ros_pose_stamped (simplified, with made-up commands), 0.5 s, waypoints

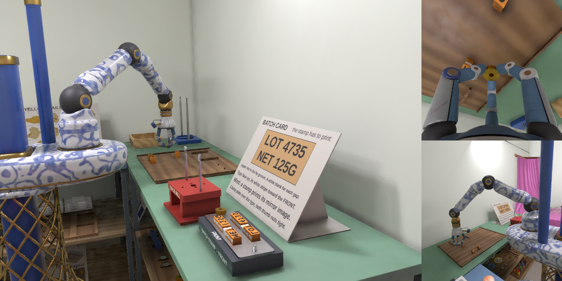R 467 375 68, 0 0 -100, -5 100 0, 22, tips 0 -20 144, 16 9 144, -17 10 145. Base. Camera 96 -1393 422, 32 93 -18, 94 -33 -3
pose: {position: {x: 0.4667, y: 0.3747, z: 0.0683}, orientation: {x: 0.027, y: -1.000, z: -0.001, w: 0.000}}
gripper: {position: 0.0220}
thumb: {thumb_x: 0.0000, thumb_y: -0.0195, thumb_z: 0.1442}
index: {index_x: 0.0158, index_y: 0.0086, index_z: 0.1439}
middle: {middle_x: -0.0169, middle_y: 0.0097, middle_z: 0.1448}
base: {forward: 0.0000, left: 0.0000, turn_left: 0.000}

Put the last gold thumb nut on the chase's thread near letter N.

pose: {position: {x: 0.4668, y: 0.3737, z: 0.0689}, orientation: {x: 0.027, y: -1.000, z: -0.002, w: 0.000}}
gripper: {position: 0.0072}
thumb: {thumb_x: 0.0000, thumb_y: -0.0065, thumb_z: 0.1377}
index: {index_x: -0.0032, index_y: 0.0006, index_z: 0.1335}
middle: {middle_x: 0.0006, middle_y: -0.0008, middle_z: 0.1348}
base: {forward: -0.0010, left: -0.1056, turn_left: 0.002}
